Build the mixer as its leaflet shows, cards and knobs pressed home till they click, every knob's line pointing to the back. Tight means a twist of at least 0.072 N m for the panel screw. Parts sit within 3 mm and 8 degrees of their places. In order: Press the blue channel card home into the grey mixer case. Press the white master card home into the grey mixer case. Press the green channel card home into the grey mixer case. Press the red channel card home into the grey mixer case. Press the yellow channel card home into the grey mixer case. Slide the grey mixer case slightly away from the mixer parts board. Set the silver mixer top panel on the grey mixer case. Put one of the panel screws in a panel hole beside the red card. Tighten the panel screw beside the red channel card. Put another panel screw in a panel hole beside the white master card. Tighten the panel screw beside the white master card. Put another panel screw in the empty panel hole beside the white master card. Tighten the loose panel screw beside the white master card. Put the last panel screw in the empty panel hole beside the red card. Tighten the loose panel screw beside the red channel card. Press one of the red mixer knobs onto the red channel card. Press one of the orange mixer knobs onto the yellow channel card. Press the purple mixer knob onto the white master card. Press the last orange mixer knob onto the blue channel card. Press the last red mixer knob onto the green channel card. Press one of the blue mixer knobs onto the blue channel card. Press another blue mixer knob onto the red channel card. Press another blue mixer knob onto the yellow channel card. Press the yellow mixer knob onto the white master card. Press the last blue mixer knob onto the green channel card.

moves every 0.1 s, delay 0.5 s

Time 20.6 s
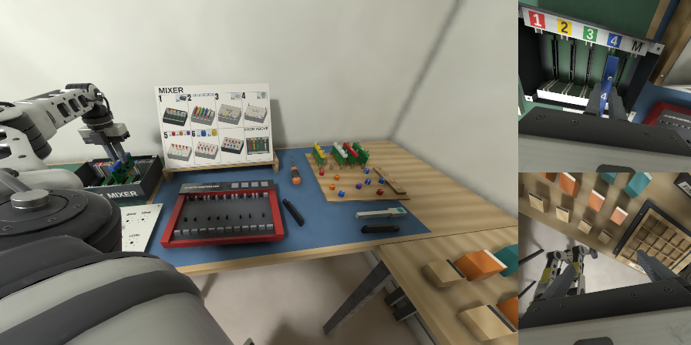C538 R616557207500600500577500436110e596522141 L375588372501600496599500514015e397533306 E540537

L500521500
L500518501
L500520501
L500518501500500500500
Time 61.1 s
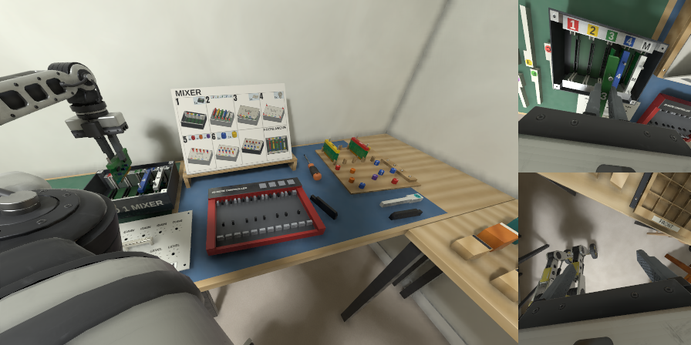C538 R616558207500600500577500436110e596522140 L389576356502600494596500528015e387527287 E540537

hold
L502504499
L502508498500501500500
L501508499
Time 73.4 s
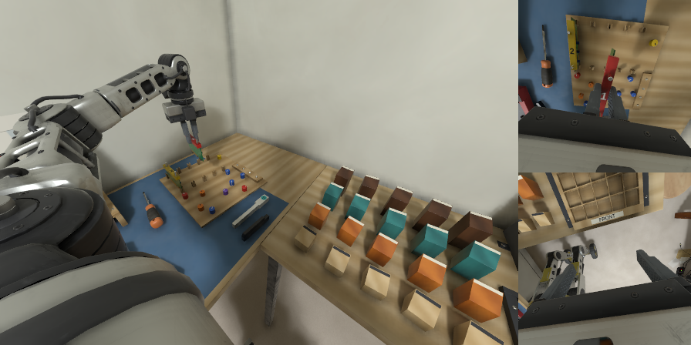C538 R616558207500600500577500436110e596522140 L440572373500600500582500558015e404535314 E540537

L504500435498514498500e483498461
L503501445498512498500e487501466
L502500460498509499500
L502500475498505500500
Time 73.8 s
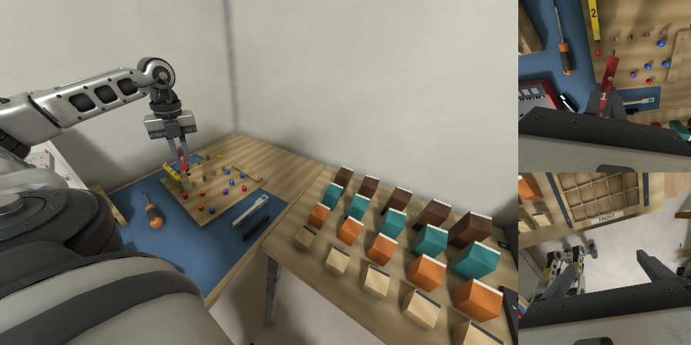C538 R616558207500600500577500436110e596522140 L442572347500600498591501541015e393532300 E540537

hold
L500500498
L500500500
L500500500500501499500
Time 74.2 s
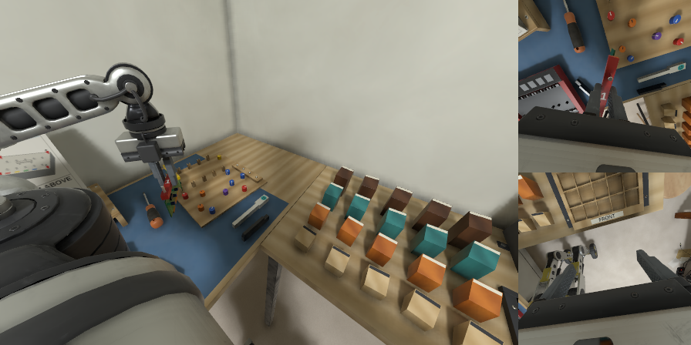C538 R616558207500600500577500436110e596522141 L443572321501600496598500522015e385531282 E540537

hold
L500500500500500500500
B498500502
B493500510
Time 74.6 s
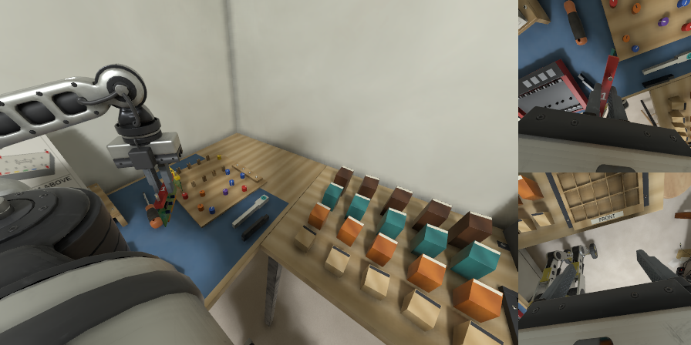C538 R616558207500600500577500436110e596522140 L443572318501600495598500521015e385531280 E540537

B485500522
B476499535
R499499500 B468499546
L499499499 B462498556
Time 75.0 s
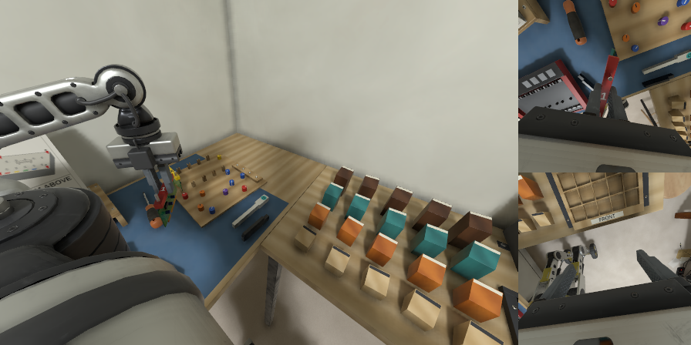C538 R616558207500600500577500436110e596522140 L443572318501600494598500520015e384531280 E540537

B457497564
R500500500 L499500499 B452497571
B449497575
R499500501 B447496578
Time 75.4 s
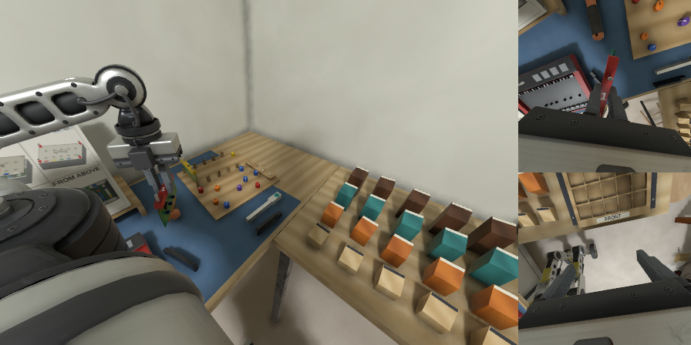C538 R616558207500600500577500436110e596522140 L443572318501600494598500520015e384531280 E540537

R500500501 L500499500 B447496578
B448496577
B451496573
B455497568
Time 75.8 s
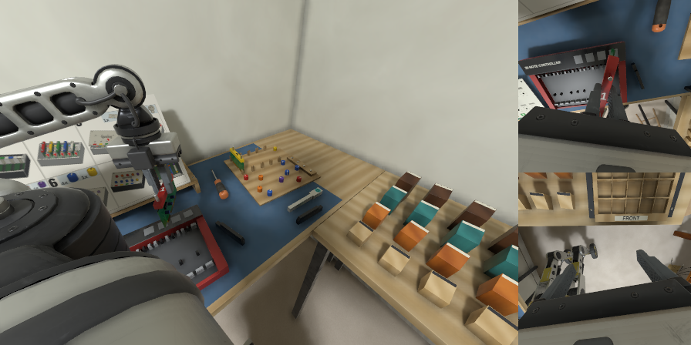C538 R616558207500600500577500436110e596522140 L443572318501600494598500520015e388531285 E540537

B460498560
B466498551
R501500500 B473499541
R501501499 B480499529
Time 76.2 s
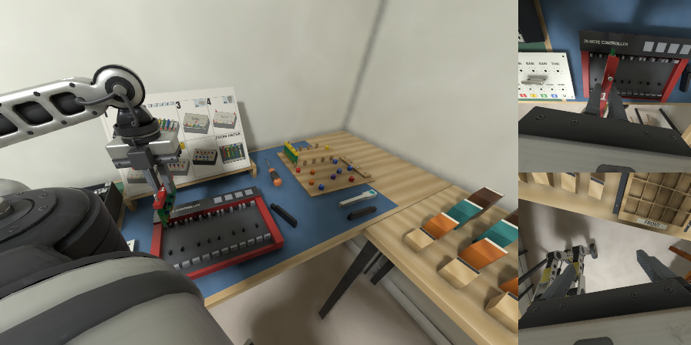C538 R616558208500600500577500436110e596523140 L443572318501600495598500520015e388531285 E540537

L502500501 B488500517
R500500499 L502500501
hold
hold
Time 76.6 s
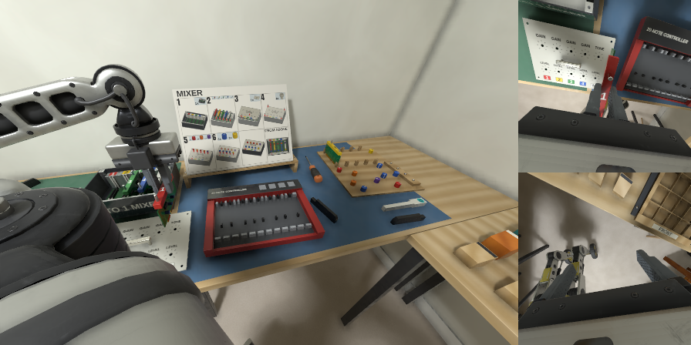C538 R616558208500600500577500436110e597523141 L443572318501600495598500520015e385531280 E540537

hold
hold
L489500507
L477500516e498489487
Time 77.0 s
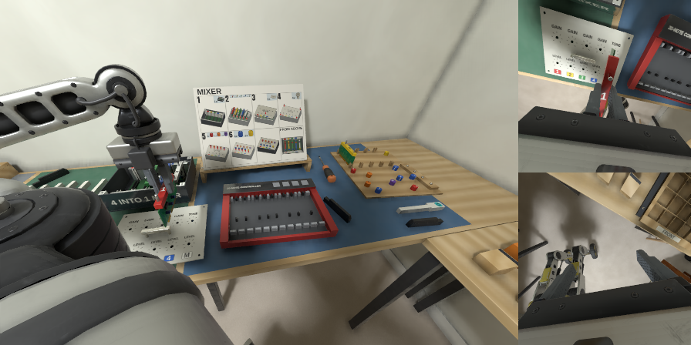C538 R616558207500600500577500436110e596522140 L443572318501600495598500520015e385531280 E540537

L462500527e498489486
L452499534e499494491
L446500538e500499498
L444500539e501499504
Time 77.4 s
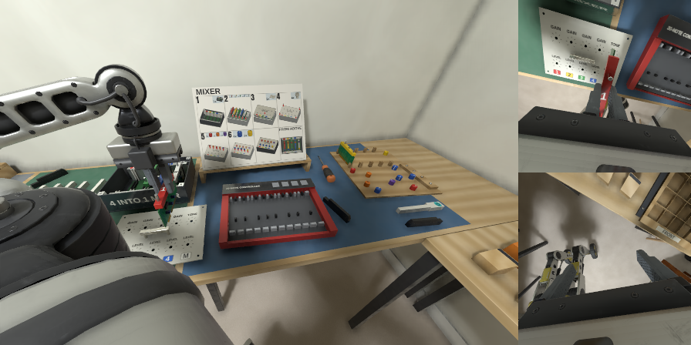C538 R616558207500600500577500436110e596522140 L443572318501600495598500520015e385531280 E540537

L443500540501501501500e502501510
L443500540
L444500540
L445500540500501500500
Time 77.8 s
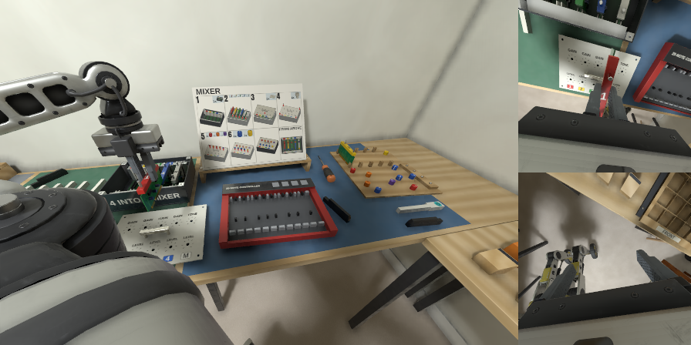C538 R616558207500600500577500436110e596522140 L426572330502600494598500520015e384528275 E540537

L448501538
L453505533e514507534
L469516522
L484525512
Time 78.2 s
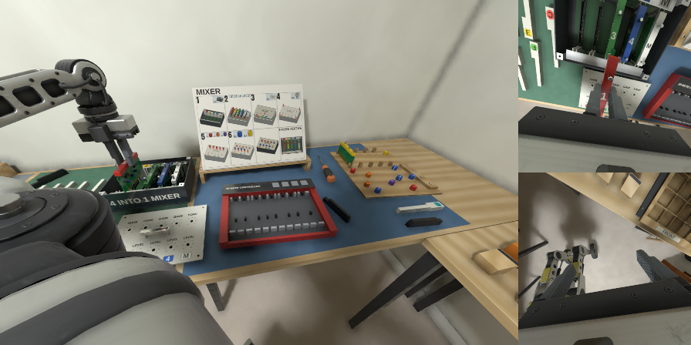C538 R616558207500600500577500436110e596522140 L398572349501600494598500519015e385528282 E540537

L494527505
L499523502
L501514500
hold
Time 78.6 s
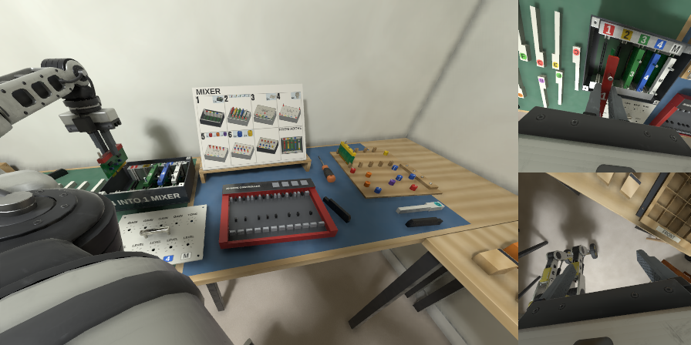C538 R616558207500600500577500436110e596522140 L379575362502600494598499519015e390530295 E540537

hold
hold
hold
hold
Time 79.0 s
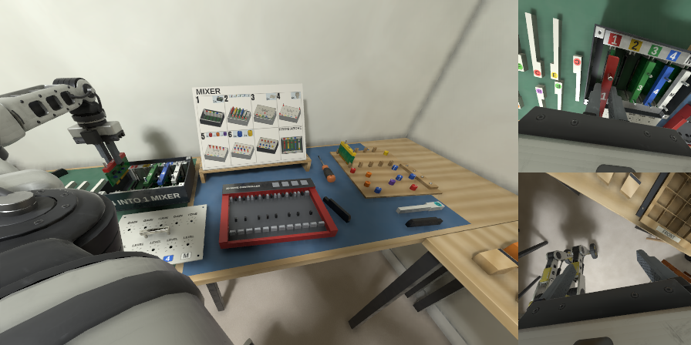C538 R616558207500600500577500436110e596522140 L378584364501600494598500518015e391530296 E540537

L501499501
hold
L501500501
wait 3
L501505499
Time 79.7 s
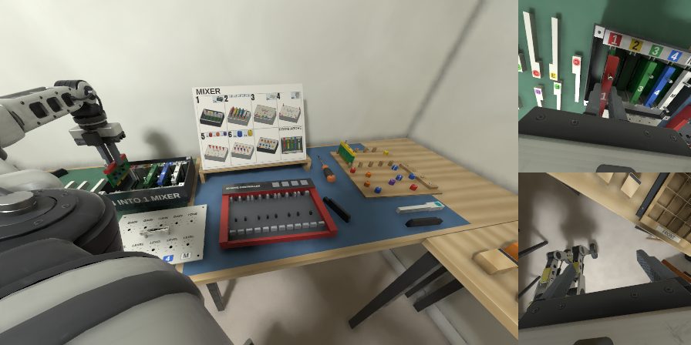C538 R616558207500600500577500436110e596522140 L378585364501600494598500518015e391531296 E540537

L501510498501501500500
L500510499
L500507500
L500504502
L499502502
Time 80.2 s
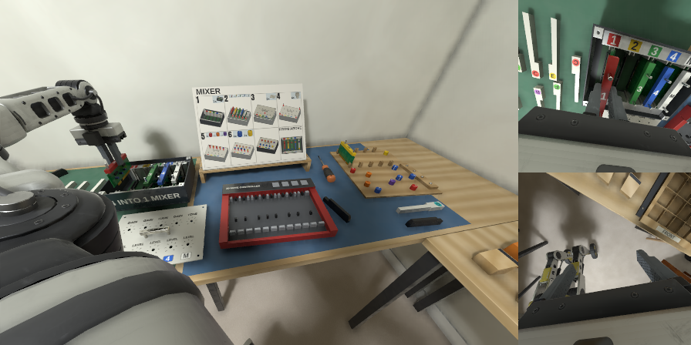C538 R616558207500600500577500436110e596522140 L378585364501600494598500519015e391531296 E540537

L499504500503500501500
L501508498506500501500
L501516498
L500523499
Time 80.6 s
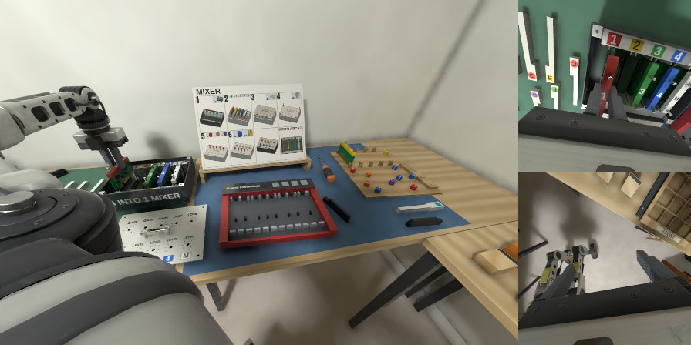C538 R616558207500600500577500436110e596522140 L379589364501600495598500518015e390531295 E540537

L500524500
L500520499e500507502
L500517499e500507500
L500521500e502503504
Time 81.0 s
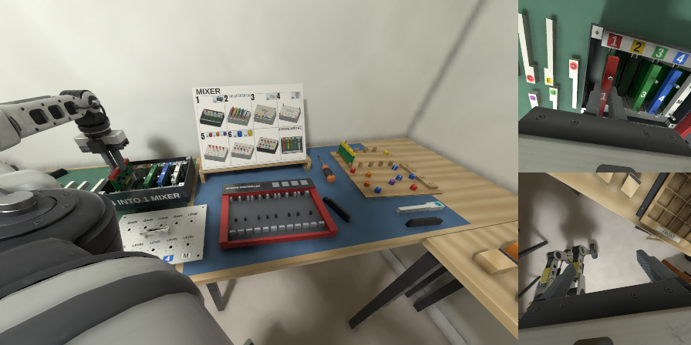C538 R616558207500600500577500436110e596522140 L378591364500600499598500518015e389530293 E540537

L500519500499500500500e501502502
Le501502502
hold
hold
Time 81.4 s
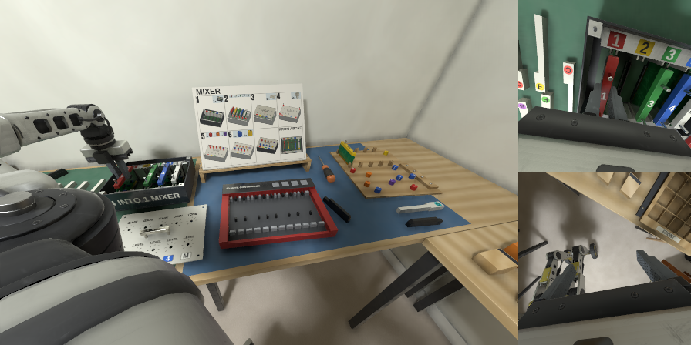C537 R616559207500600500577500436110e595522141 L378599364500600501598500518015e389532293 E540537

L500508499
L500499499
L500497499
L500497499498500500520
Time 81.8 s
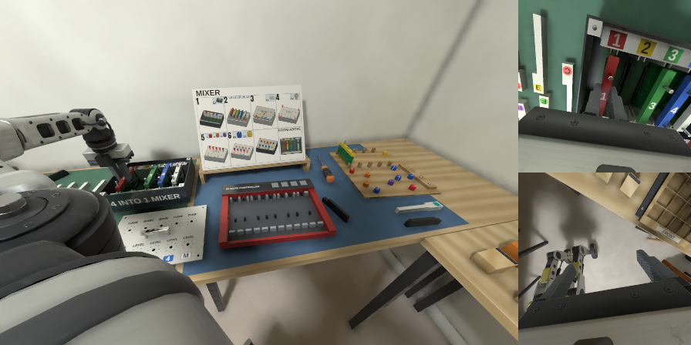C537 R616559207500600500577500436110e595522141 L378601364500600502598500518015e389532294 E540537

hold
L500498500499500500500
hold
L500498500
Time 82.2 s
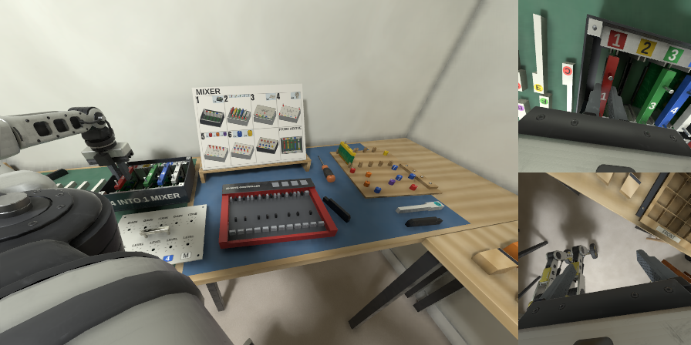C538 R616558207500600500577500436110e596522140 L379600363500600502598500518015e389531292 E540537

L501488500
L503478499
L515472494500498500503
L530471490500496500500e494497485
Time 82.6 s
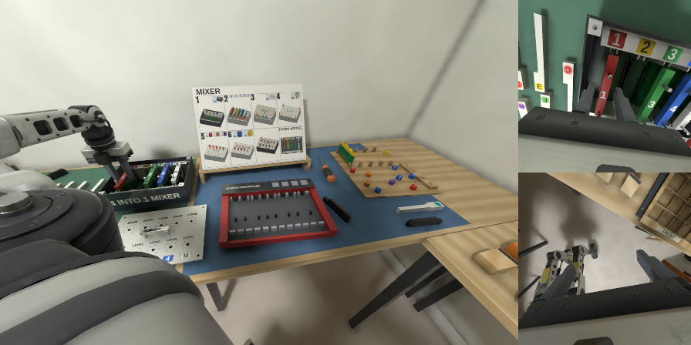C538 R616558207500600500577500436110e596522140 L378599363500600501598500518035e389531292 E540537

L545481485500495500500
L556494482500494500500
L561501480499493500500
L561501480499493499500
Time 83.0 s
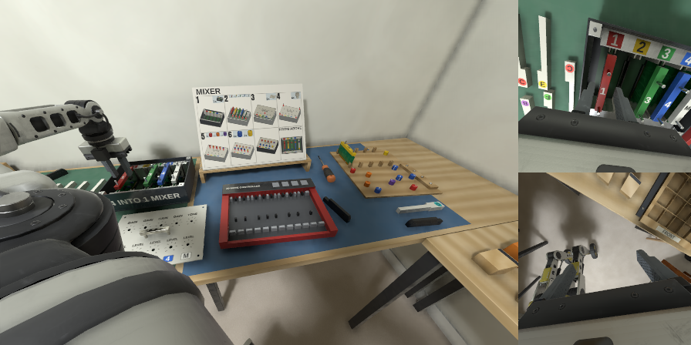C538 R616558207500600500577500436110e596522140 L380593363500600501598500518035e388530290 E540537

L561501480499493499500e501501503
L562501480499493499500e503503509
L562501480499493499500e505505515
L562501480499493499500
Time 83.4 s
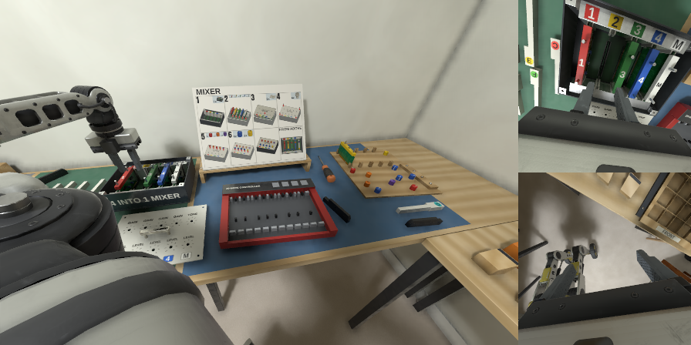C538 R616558207500600500577500436110e596522140 L400587356499600501597501526038e386528285 E540537

L562500480500493499500
L560500480500493500500
L557500481499493500500
L552501483499493499500
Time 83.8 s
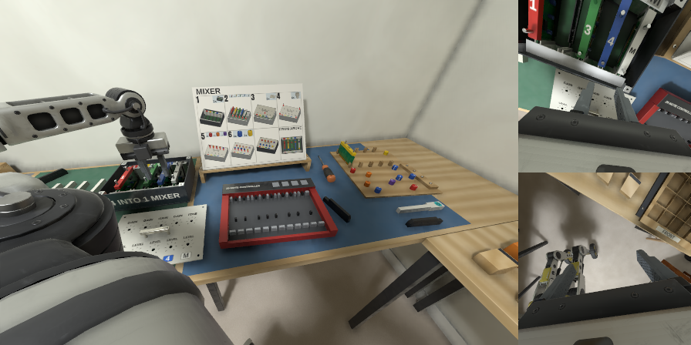C538 R616558207500600500577500436110e596522140 L422586349499600501594500535038e387528286 E540537

L540501487500495499500
L526500492500497499500
L512500496
hold
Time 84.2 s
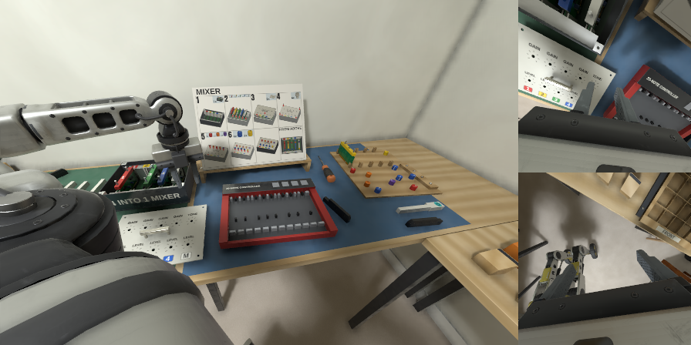C538 R616558207500600500577500436110e596522140 L448587340499600501590500544038e391531297 E540537

hold
L500500500
B501500499
B507500492
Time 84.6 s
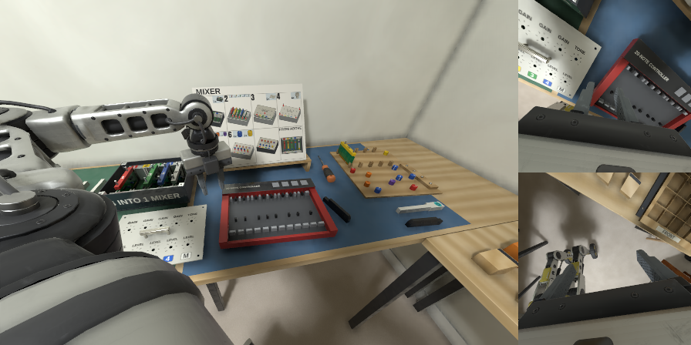C538 R616558207500600500577500436110e596522140 L467587334500600500586500551038e399534309 E540537

B517500478
R501501500 B529499462
L502501501 B539498448
L502500501 B547497438
L502500501 B552497431
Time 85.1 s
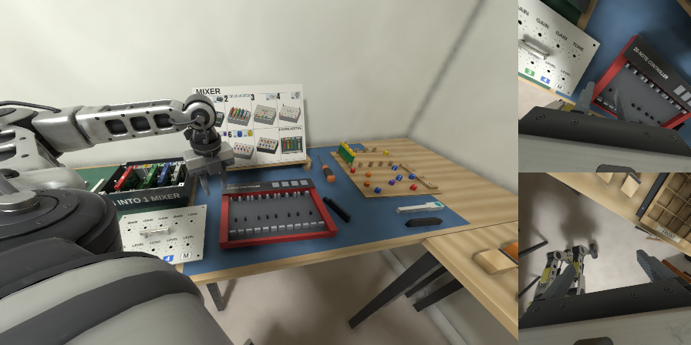C538 R616558207500600500577500436110e596522140 L467587334500600500586500551038e399534309 E540537

B555497428
R500500499 B554496429
B550496434
R500500499 B543497443
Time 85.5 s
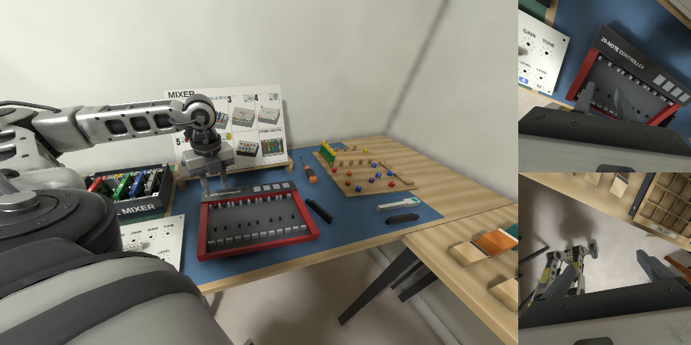C538 R616558207500600500577500436110e596522140 L467587334500600500586500550038e400534309 E540537

B534499454
B523499469
R499500500 L498500499 B511500485
R499500500
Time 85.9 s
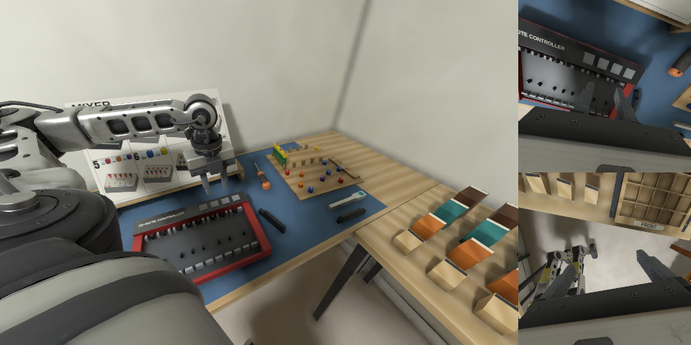C538 R616558207500600500577500436110e595522140 L467587334500600500586500551038e400535309 E540537

R499499500
L499500499
hold
L500500500
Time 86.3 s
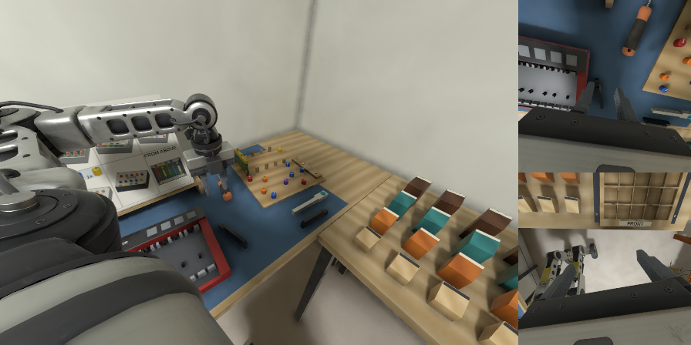C538 R616558207500600500577500436110e595522140 L467587334500600500586500551038e399535309 E540537

hold
hold
hold
L498500486
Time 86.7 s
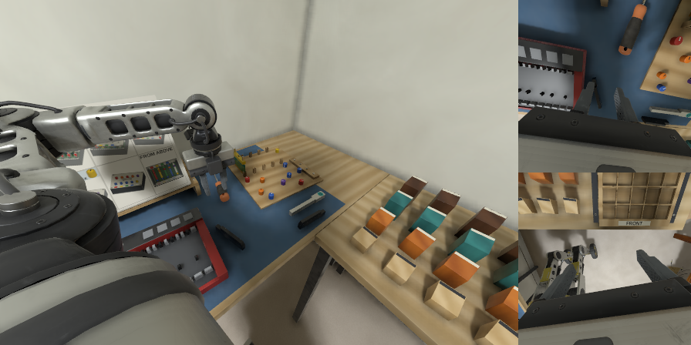C538 R616558207500600500577500436110e596522140 L467587334500600500586500551038e399534309 E540537

L496500478
L498500500
L503500533
L507501557
L508500566
L509500570
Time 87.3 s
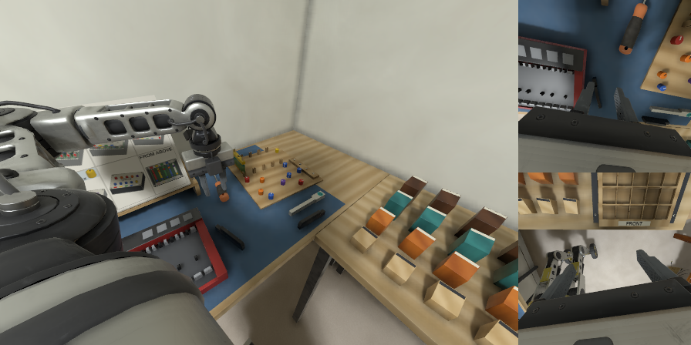C538 R616558207500600500577500436110e596522140 L467587332500600500586500551038e399534308 E540537

L509500571
L509500570
L509500568501499500500e546505527
L508499560
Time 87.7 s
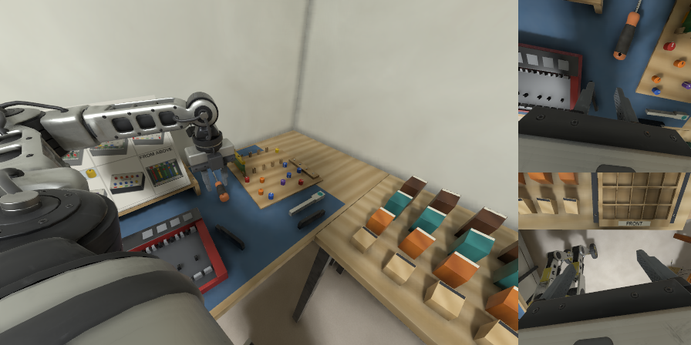C538 R616558207500600500577500436110e596522140 L468587346500600500586500551038e405537315 E540537

L507499552
L506501545
L504507533
L502510520
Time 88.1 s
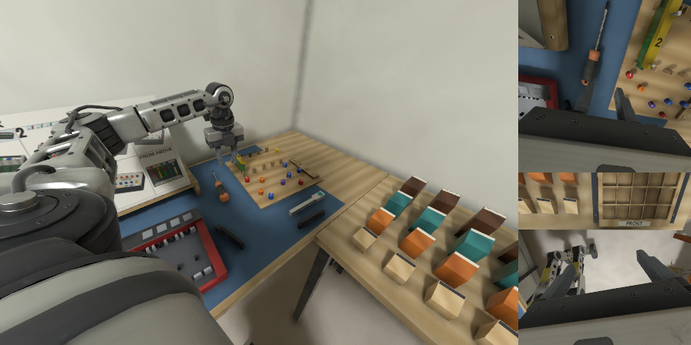C538 R616558207500600500577500436110e596522140 L471587372500600499586500551038e418541324 E540537

L501507510
hold
hold
L500500500
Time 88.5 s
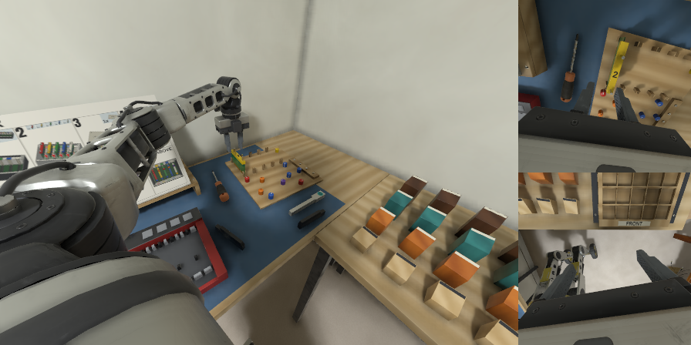C538 R616558207500600500577500436110e596522140 L474587396501600499586500551038e441541334 E540537

hold
hold
L499500500
hold
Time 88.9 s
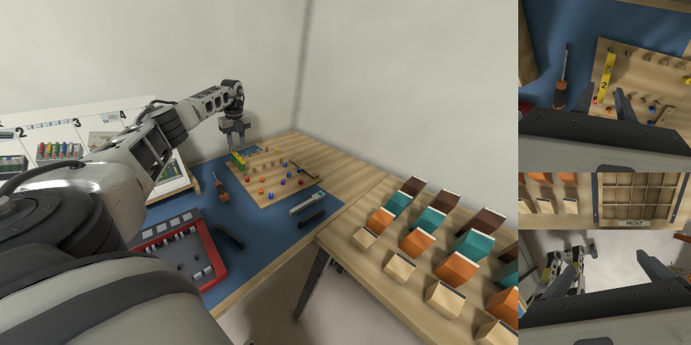C538 R616558207500600500577500436110e596522140 L475590400500600500586500551038e445541334 E540537

hold
L500502500
L499508499
L499515499500500501500
L499518499
L500518499
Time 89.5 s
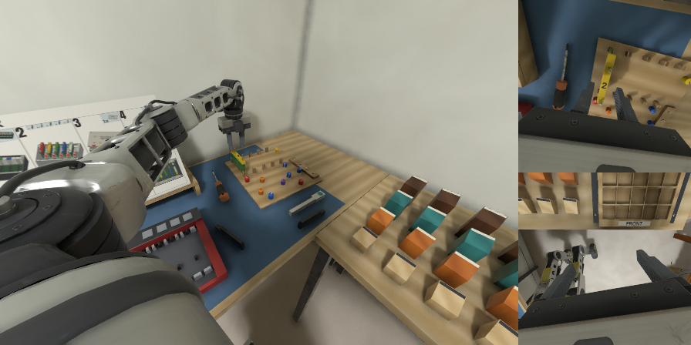C538 R616558207500600500577500436110e596522140 L474590400500600500586500551038e444541334 E540537

L500516500
L500513500
L500508500
hold
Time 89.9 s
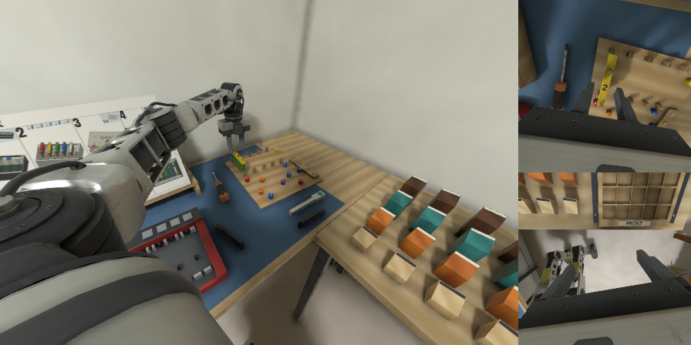C538 R616558207500600500577500436110e596522140 L474593400500600500586500551038e444542334 E540537

hold
L500499500500500500463
hold
L500500500
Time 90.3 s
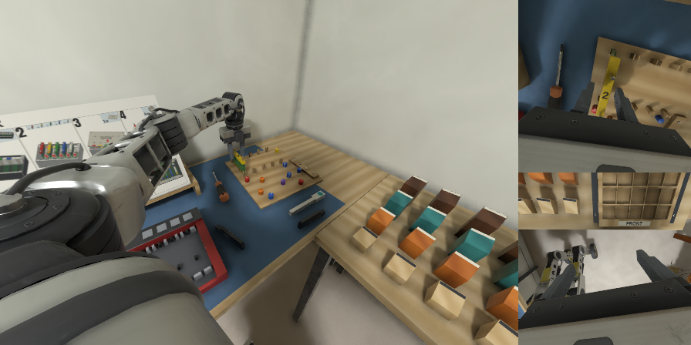C538 R616558207500600500577500436110e596522140 L474600399499600500586501551038e444545334 E540537

hold
hold
hold
L500488500
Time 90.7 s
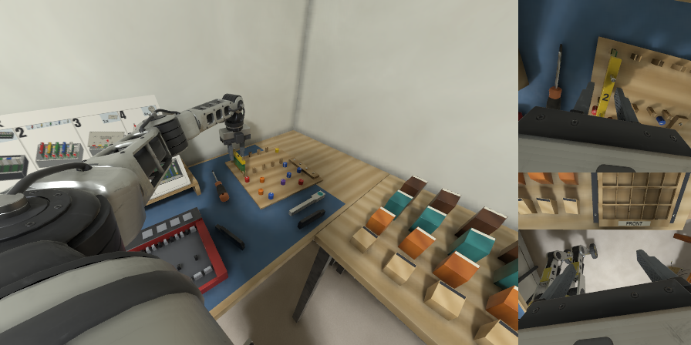C538 R616558207500600500577500436110e596522140 L474601399499600500586501551033e444545334 E540537

L500474500
L500459500
L500450498500501500500
L499447488500503500500
L497453476499505500500
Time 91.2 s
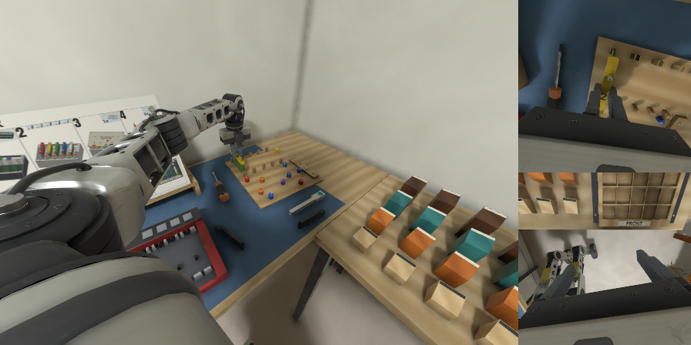C538 R616558207500600500577500436110e596522140 L474599399499600500586501551015e444545334 E540537

L494471462499507500500
L494490452498509499500
L492500444498511500500
L492501437497513500500
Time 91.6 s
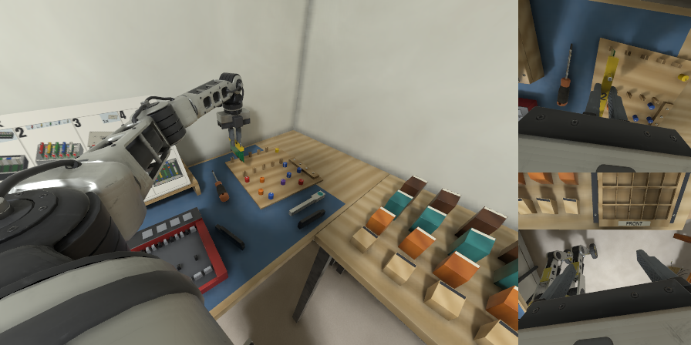C538 R616558207500600500577500436110e596522140 L474579397499600500587500550015e442537334 E540537

L491500430497514499500
L491501427497515499500
L491501428497514499500
L492501431497514499500
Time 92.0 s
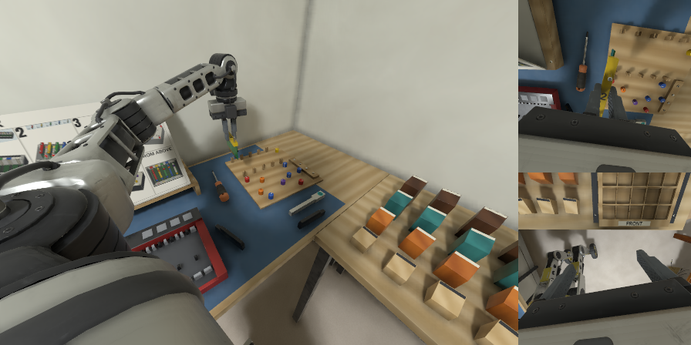C538 R616558207500600500577500436110e596522140 L472572382500600499592501540015e429537330 E540537

L492500439497512499500
L494500455498509499500
L497501471498506500500
L499501487
